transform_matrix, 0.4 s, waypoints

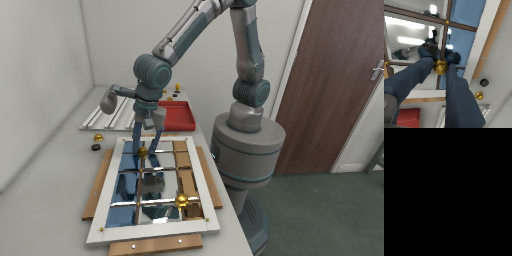R 503 268 36, 20 -3 -98, 97 -11 20, 33. Base. Camera 440 808 405, -17 -86 -48, -99 15 8
matrix: 0.110 0.974 0.198 0.503 0.994 -0.106 -0.027 0.268 -0.005 0.199 -0.980 0.036; gripper: 0.033
base: 0.000 0.000 0.000

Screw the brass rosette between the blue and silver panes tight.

matrix: -0.682 0.716 0.148 0.500 0.731 0.669 0.136 0.278 -0.001 0.201 -0.980 0.035
